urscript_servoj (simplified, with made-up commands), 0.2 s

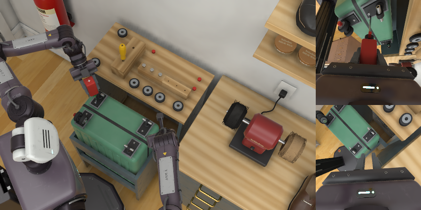R joints 115 31 -117 106 -45 21 -88, 476 -7 975, 2 43 -90, 98 -18 -7, 20. L joints 103 99 -108 112 -74 37 14, 346 334 945, 1 -67 -75, 100 -2 4, 42. Torso joints 710. Base. Camera 188 -439 2448, 23 34 -91, 87 -49 3
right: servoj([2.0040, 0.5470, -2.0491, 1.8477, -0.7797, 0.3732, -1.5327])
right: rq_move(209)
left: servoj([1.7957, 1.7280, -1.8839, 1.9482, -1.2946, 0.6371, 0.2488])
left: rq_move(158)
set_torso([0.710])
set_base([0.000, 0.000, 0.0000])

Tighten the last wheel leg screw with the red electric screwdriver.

left: servoj([1.7893, 1.7302, -1.8879, 1.9480, -1.2871, 0.6345, 0.2432])
left: rq_move(181)
set_base([0.000, 0.000, -0.0002])
